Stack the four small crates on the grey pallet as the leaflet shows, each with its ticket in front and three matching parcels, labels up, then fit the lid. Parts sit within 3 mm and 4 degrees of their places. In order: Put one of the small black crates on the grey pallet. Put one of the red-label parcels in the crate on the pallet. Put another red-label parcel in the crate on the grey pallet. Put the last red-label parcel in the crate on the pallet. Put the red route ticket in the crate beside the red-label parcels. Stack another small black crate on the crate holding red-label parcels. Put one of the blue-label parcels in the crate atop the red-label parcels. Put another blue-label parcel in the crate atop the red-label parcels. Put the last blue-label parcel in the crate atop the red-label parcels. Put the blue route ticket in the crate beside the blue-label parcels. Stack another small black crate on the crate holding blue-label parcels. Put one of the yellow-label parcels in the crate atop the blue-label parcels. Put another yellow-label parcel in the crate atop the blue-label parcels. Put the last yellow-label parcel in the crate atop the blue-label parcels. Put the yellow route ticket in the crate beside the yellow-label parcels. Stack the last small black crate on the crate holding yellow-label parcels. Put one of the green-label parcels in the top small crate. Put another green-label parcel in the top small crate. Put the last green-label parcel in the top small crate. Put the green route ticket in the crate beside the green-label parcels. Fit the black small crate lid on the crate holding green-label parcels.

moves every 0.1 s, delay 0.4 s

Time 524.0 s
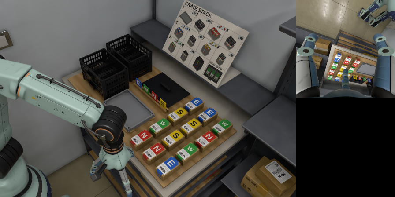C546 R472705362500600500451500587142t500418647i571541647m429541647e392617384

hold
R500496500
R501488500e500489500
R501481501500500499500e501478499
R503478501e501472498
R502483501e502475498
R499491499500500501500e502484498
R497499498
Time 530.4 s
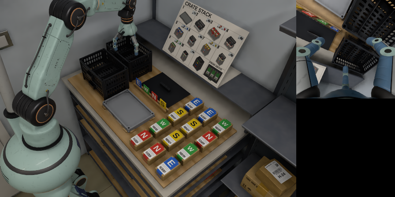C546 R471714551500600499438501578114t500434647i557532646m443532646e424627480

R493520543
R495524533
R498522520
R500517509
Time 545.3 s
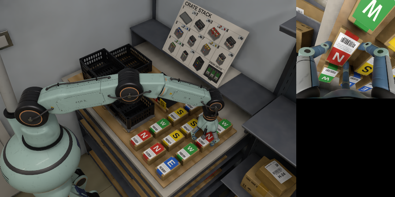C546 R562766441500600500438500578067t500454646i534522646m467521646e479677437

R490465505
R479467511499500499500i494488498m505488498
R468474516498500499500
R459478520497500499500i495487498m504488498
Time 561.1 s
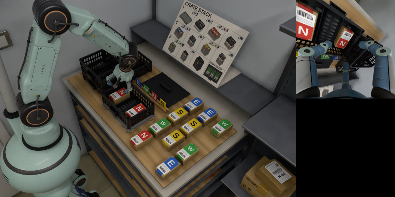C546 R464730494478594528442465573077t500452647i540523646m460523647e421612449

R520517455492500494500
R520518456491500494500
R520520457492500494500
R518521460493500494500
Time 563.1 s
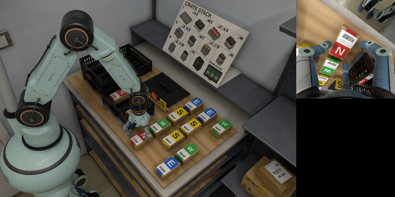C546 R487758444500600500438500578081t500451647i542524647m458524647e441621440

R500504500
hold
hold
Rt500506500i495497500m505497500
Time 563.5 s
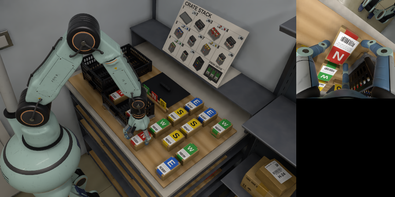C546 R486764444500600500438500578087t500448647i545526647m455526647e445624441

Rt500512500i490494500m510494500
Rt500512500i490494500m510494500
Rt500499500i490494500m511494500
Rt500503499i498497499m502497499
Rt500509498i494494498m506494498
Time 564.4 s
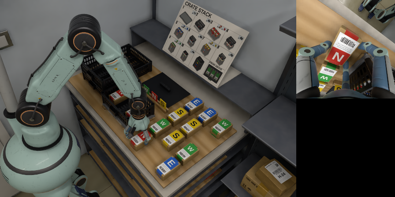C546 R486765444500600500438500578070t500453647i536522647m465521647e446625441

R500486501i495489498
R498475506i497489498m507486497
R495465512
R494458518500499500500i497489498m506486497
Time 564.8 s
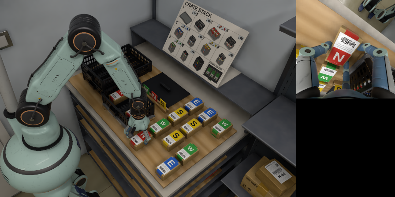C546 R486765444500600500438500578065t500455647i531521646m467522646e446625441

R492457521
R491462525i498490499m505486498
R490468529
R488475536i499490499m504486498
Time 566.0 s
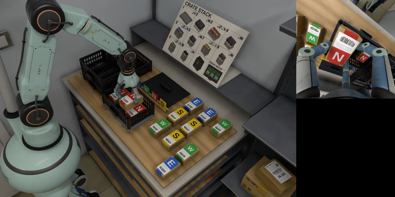C546 R474730478501600500437501578065t500453647i531519646m468520646e417610447

R497534511
R499528503
R500518500
R500508499
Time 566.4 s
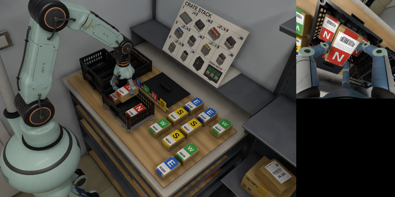C546 R469734493501600500437501578065t500453647i531519646m468520646e418611453

hold
hold
hold
hold
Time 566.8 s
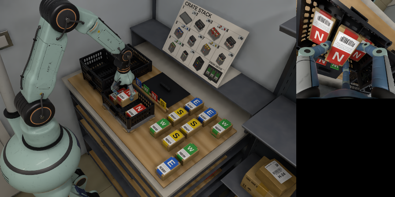C546 R469745495500600500437500578065t500453647i531519646m468520646e424616459

R500503501499501499500
R500508503498503499500
R500517503
R500524501499502499500
R500524500
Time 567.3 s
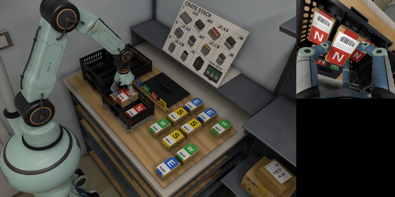C546 R469745495501600500437500578065t500453647i531519646m468520646e424616459

R500521500
R500514500
R500508500
R500503500
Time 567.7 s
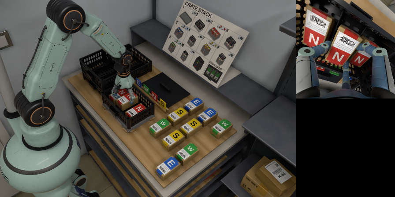C546 R469753496502600498440503580065t500453647i531519646m468520646e428619463

R500501500
hold
hold
R500500500t500509499i499496500m503495499
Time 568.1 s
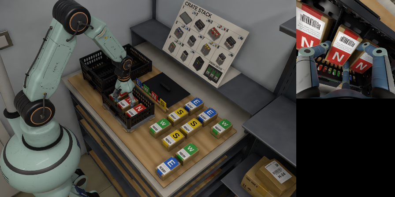C546 R469759496502600498440503580065t500453647i531519645m468520646e431622466

Rt500501500i500500501m500500501
R500500501t500498500i502501500m498501500
Rt500496500i504502500m496502500
R500498500
R500494500m497501500
R500490500t500501500i506503500m495502500
R500488500t500504499m495501500
R500486500t500504500i505502501
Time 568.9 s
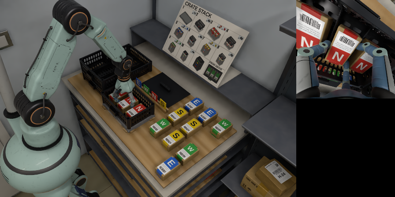C546 R469758496502600498440502580069t500450647i533520646m467522646e431623466

R500487500m497500500
R500492500
hold
hold
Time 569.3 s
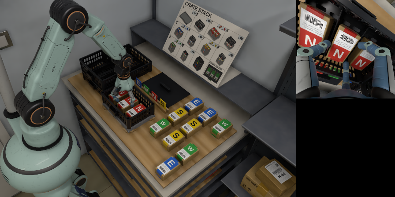C546 R469755496502600498440503580076t500450647i538522646m462523646e429621464

hold
hold
R500493500t500488500i510506500m490506500
R500485500t500479500i519511500m481511500
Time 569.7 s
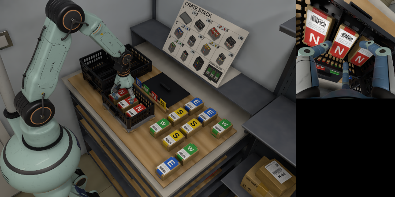C546 R469751496502600498440503580078t500452647i541523647m459523646e427619463

R498477501498500499500
R496473503496499497500
R493478508492499495500
R490487511489499492500
R489498513488499491500
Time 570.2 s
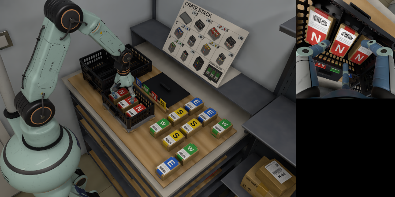C546 R469748496502600498440503580097t500442647i549528647m452528647e426617461

R490506512488499491500
R493511508491499493500
R497513504
R499509501499500499500
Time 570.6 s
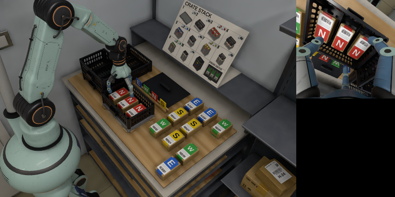C546 R466739498510599488440516578120t500432647i559534647m441534646e419615461

hold
hold
hold
hold
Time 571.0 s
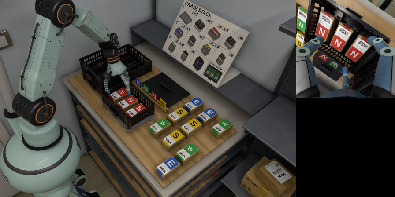C546 R463743502519595476441531575121t500432647i560534647m441534646e418618469

R500493500t500513500i490494500m511494500
R502485500500499501500
R510477501501497503500i490494500m511494500
R519473503502494505500i490494499m511494500
R530480505503490506500t500502500i490494500m511494500
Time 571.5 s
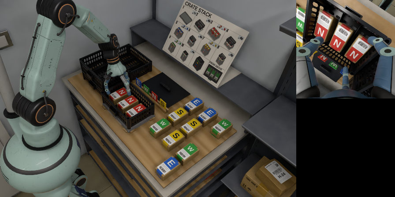C546 R463744502519595476441531575121t500432647i560534647m441534646e419618470

R539491507504486508500t500503500i490494500m511494500
R544499508505485508500t500506499i489494500m510494500
R544503508506485508500t500508500i489494500m510494500
R543505507507484507500t500510500i489494500m510494500
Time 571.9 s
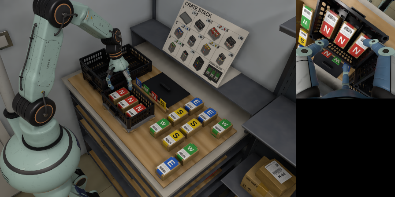C546 R467735502517596478436528572094t500444647i548528647m453527646e418616465

R543507507507484507500t500512500i490494500m510494500
R541512507507485506500t500512500i490494500m510494500
R536520506506487505500t500512500i490494500m510494500
R524530505504492503500t500512500i490494500m509494500
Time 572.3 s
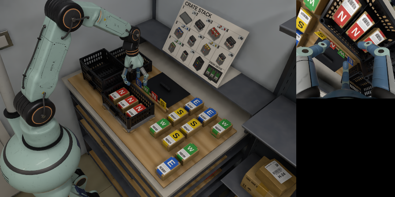C546 R485733506509599488420514558071t500450646i536520647m465520646e427620466

R511535503502496501500t500512500i495498500m504497500
R503530501t500512500i496498500m504498500
R501520500t500502499i496498498m504498498
R500510500501500499500t500505498i490494496m510494496
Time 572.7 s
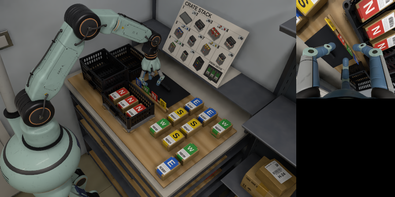C546 R502738509500600498408501540044t500464647i524514647m477514647e441630468

Rt500502499i498499499m502499499
Rt500508498i495497498m505497498
Rt500510497i492495496m508496496
R500500500t500498501i501501501m498501501
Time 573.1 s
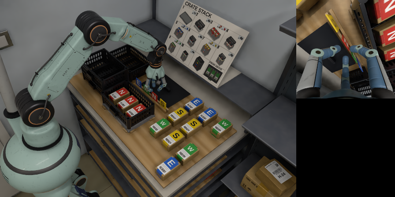C546 R505751510499600499407499537026t500477647i518510647m482510646e447637471

Rt500501500i498499500m502499500
Rt500496503i508505504m492505504
hold
R500501500
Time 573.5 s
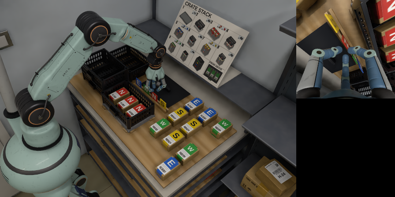C546 R505751510500600500407499537012t500483644i511507644m489506643e447637470

R500504499
R501509498499500500500
R501514498
R501517500
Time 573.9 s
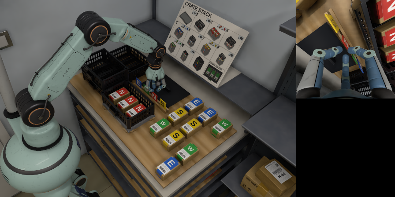C546 R505751510500600500407499537018t500481646i514508646m486508645e447637470

R500514500
R500509500
hold
hold
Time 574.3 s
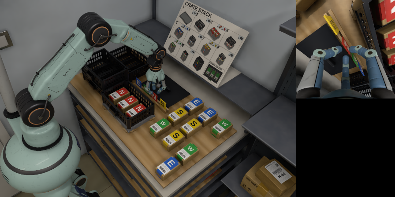C546 R505755509499600499407500537022t500481647i516510646m484510646e448639471

R500500500
hold
Rt500505500i496498500m504498500
hold
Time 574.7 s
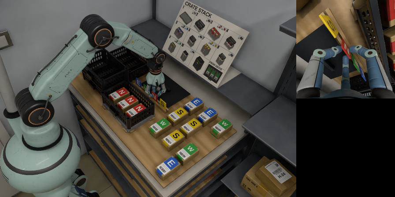C546 R505759509499600499407500537022t500481647i516510646m484510646e450641472

Rt500505500i496497500m504498500
Rt500505500i496497500m504497500
Rt500505500i496497500m504497500
Rt500505500i496498500m504497500
Rt500505500i495497500m504498500
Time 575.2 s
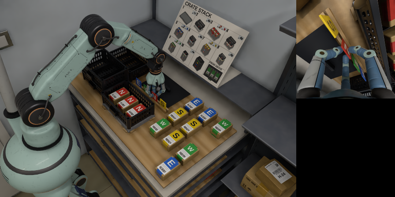C546 R505759509500600499407500537015t500485647i514508647m486508646e450641472

Rt500500499i500500499m505498500
Ri500500499m505498500
Rt500499499m505497499
Rt500505498i493496497m504498497
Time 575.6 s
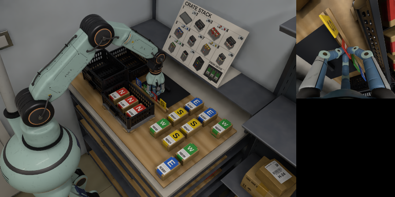C546 R505759509500600499407500537006t500490647i511506647m490505647e450641472

Rt500508497i489494495m507496495
R500499500t500511496i485492493m510495493
R500493500
R500486500
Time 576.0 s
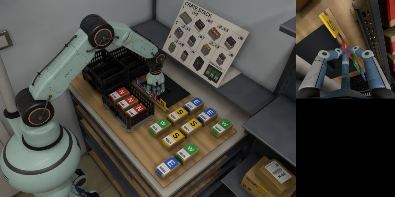C546 R505759509500600499407500537005t500489646i512507647m493503647e450641472

R499478499
R496470498
R488464493
R479462488
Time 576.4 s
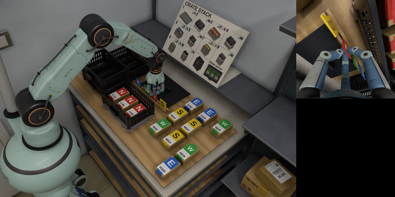C546 R505757509500600499407500537001t500493646i510506647m494503646e449641472

R473462484
R469466482
R464475479
R460483476
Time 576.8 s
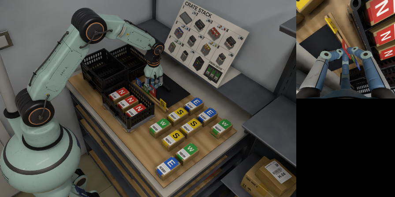C546 R502744507500600500407500537001t500493646i510506647m494503646e444633468

R456487474
R453489473
R452490473
R454492473i488491492m510496494
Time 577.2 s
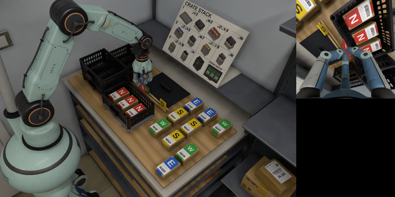C546 R488731499500600500407500537001t500493646i509506647m494503646e431619460

R457497475
R462505478
R471518483499499501500
R480528488
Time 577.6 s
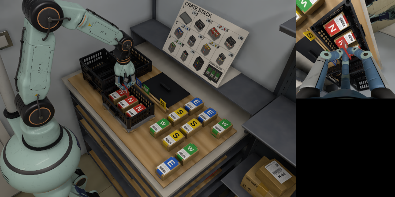C546 R468726487500600500407500537001t500493646i509506647m494503646e415609449

R490527495
R497520498
R500510500
R500503500
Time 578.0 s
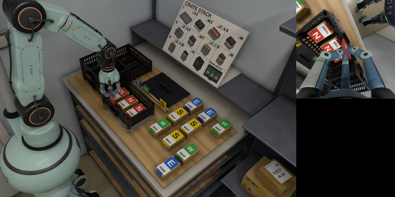C546 R453731479500600499407500536001t500493646i510506647m494503646e404605442

hold
hold
R500500500
hold
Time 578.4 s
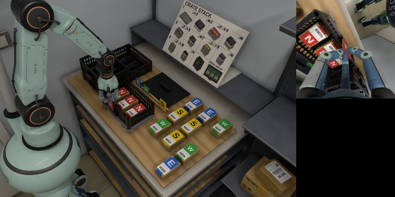C546 R451738478499600499407500536001t500493646i510506647m494503646e408607445

hold
R501501501499500500500
R502502502497500501500
R504503503496500501500
R504504503496499501500
R504504503496499501500
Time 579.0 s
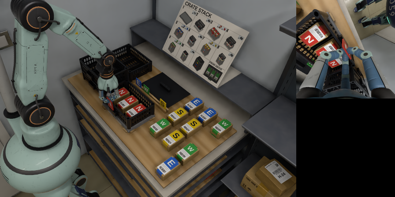C546 R451738478500600499407500536001t500493646i510506647m494503646e408607445

R502504502
R501505501
R501505500
R501504500
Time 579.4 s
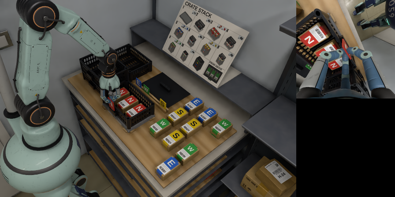C546 R453739479498600493406501535001t500493646i510506647m494503646e411608448

R501504501
R500504501
R500505500
R500506500
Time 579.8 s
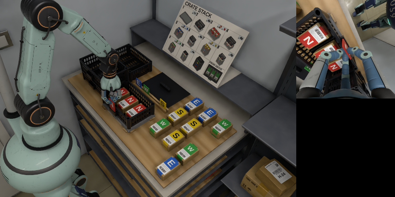C546 R453741479498600492406501535001t500493646i510506647m494503646e414609450

R500506500499500501500
R500506500m509497495
R500505500
R500505500
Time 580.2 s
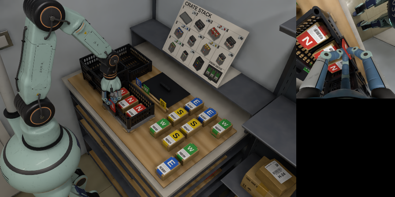C546 R453743479498600492406501535001t500493646i510506647m494503646e415610452

R500505500
hold
hold
R500500500
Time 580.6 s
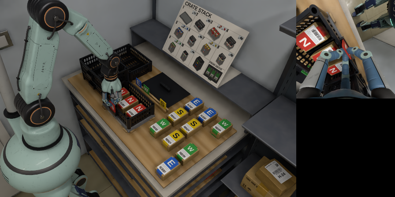C546 R453746479497600491406500535001t500493646i510506647m494503646e417611453

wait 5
Rt500504498i493495497m505499498
R500499500t500501500i499500500m501500500
Rt500498500i502501500m498501500
Rt500496500i503502500m496502500
Rt500489500i508504499m491505500
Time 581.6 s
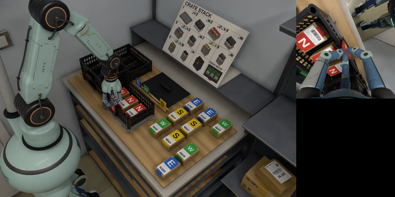C546 R453747479497600491406500535001t500493646i510506647m494503646e418612454

R500499500t500477500i520511498m480512500
R500493500t500469500i527515499m472517500
R500485500t500466500i532518499m467520500
R500473503500501500500t500464500i531518500m467519500
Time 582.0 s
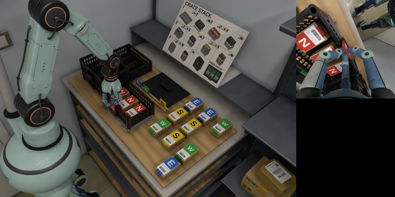C546 R453746479497600491406500535007t500490646i512508648m491505646e418612454

R501465508i521512500
R502468520500503500500
R503477533500505500500m495503499
R505488544501506499500
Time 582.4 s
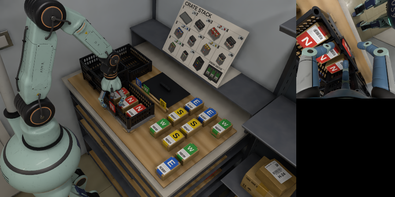C546 R454742479497600491406500535075t500455647i541524647m462522647e415610452

R506496550501507499500
R505499553501508500500
R505500555502508499500
R506500555502508499500
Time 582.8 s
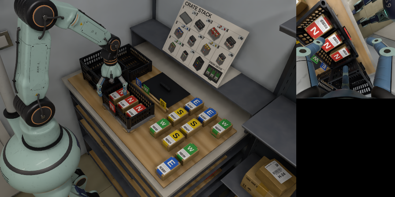C546 R455729490497600492409501540114t500435647i557533647m444532647e410608449

R506500555502508499500
R506501555502508499500
R506501554502507499500
R506500553502507499500
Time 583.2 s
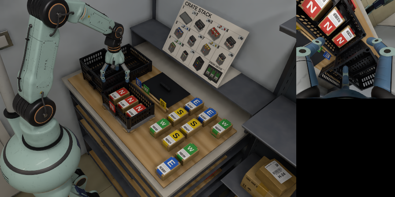C546 R457729513498600493414502551114t500435647i557533647m443533647e415613461

R506500554502508499500
R506501554502508499500
R506502554503508499500
R505504551503507499500
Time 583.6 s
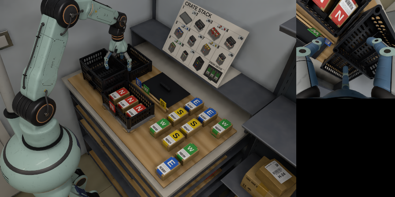C546 R460729537498600495420502560114t500435647i557533647m443533647e420621475

R505507548502507499500
R505516545502506499500
R505525541502506499500
R504532537502505500500
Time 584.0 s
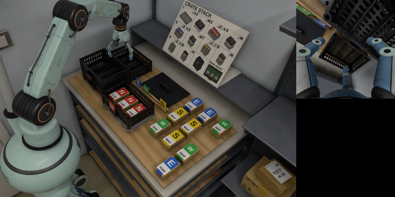C546 R462730560499600497428501570114t500435647i557533647m443533647e423634489

R504534531502504500500
R503527519501503499500
R502519509
R501509503
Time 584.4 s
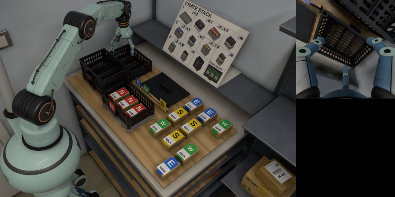C546 R464737579500600499435501576114t500435647i557533647m443533647e426653502

R501504500501500500500
hold
R500500500
hold
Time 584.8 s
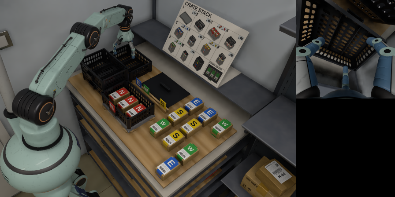C546 R465748587500600499438501578114t500435647i557533647m443533647e427670510

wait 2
R502505501
R504513502
R503526502
R501535501
